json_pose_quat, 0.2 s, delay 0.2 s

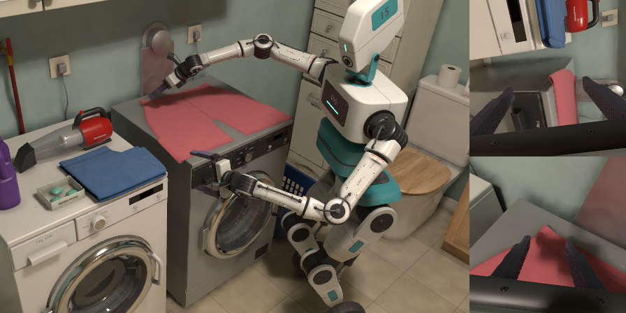R 723 -534 924, 54 -43 -72, -62 -78 0, 64. L 642 4 877, 47 -83 -32, 15 -28 95, 128. Base. Camera 965 1445 1937, -25 -79 -56, -96 25 8
{"right": {"position": [0.723, -0.534, 0.924], "rotation": [0.125, 0.876, -0.306, 0.352], "gripper": 0.064}, "left": {"position": [0.642, 0.004, 0.877], "rotation": [0.565, 0.786, 0.202, 0.151], "gripper": 0.128}, "base": [0.000, 0.000, 0.000]}

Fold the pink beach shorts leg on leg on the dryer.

{"right": {"position": [0.724, -0.534, 0.925]}, "left": {"position": [0.643, -0.002, 0.878], "rotation": [0.567, 0.783, 0.205, 0.152]}}
